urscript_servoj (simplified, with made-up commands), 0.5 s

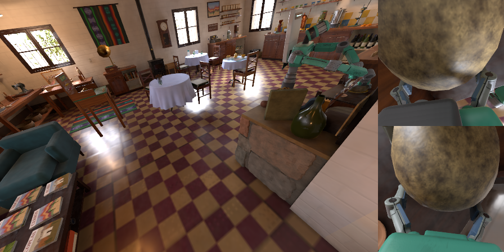R joints 82 12 73 45 124 52 -83, 686 -88 327, 10 48 -87, 96 18 20, 116. L joints 93 -1 56 63 95 55 -160, 630 17 328, 26 1 -97, -70 -69 -19, 116. Torso joints 165. Base. Camera 367 -2376 1136, -63 50 -60, 70 70 -15
right: servoj([1.4300, 0.2170, 1.2684, 0.7937, 2.1624, 0.9150, -1.4502])
right: rq_move(0)
left: servoj([1.6313, -0.0212, 0.9698, 1.0945, 1.6543, 0.9541, -2.7995])
left: rq_move(0)
set_torso([0.165])
set_base([0.000, 0.000, 0.0000])

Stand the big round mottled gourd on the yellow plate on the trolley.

right: servoj([1.5213, 0.2732, 1.2788, 0.8993, 2.1573, 0.9667, -1.4117])
left: servoj([1.7355, 0.0402, 1.0132, 1.2166, 1.7019, 1.0160, -2.7788])
